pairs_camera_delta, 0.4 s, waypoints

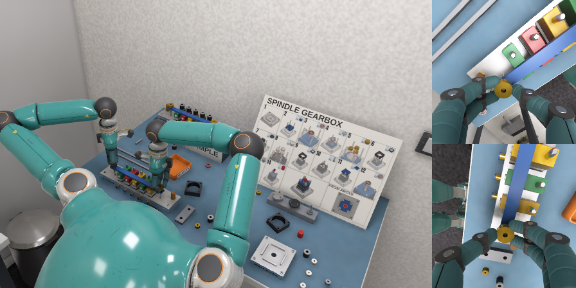R -193 145 1294, -6 78 62, 25 -59 77, 14, tips 0 -16 145, 12 14 146, -12 15 146. L -373 67 1373, -6 79 62, 30 60 -74, 14, tips 0 18 145, 12 -14 147, -12 -13 147. Base. Camera 1014, 7 -78 -62

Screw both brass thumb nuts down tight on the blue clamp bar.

R: position x=-2 y=-2 z=+0 rotation rx=-3.1 ry=+43.6 rz=+34.5 grip=-14 thumb thumb_x=+0 thumb_y=+10 thumb_z=-4 index index_x=+0 index_y=-7 index_z=-3 middle middle_x=+0 middle_y=-7 middle_z=-2 | L: position x=+0 y=+0 z=-1 rotation rx=-3.5 ry=+43.7 rz=+34.1 grip=-14 thumb thumb_x=+0 thumb_y=-10 thumb_z=-4 index index_x=+0 index_y=+12 index_z=-5 middle middle_x=+0 middle_y=+10 middle_z=-4 | base forward=+0 left=+0 turn_left=+0.0
